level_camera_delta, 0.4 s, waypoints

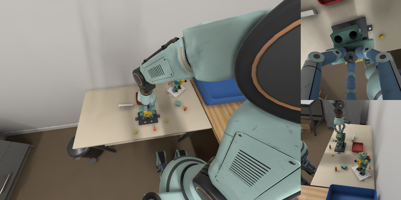R -19 523 283, 0 100 1, 80 0 -60, 21, tips 0 -18 146, 16 9 146, -16 9 146. Base. Camera 705, 0 85 53, 100 0 0

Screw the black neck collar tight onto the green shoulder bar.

R500501499500499500511t500494501i505502500m495502500
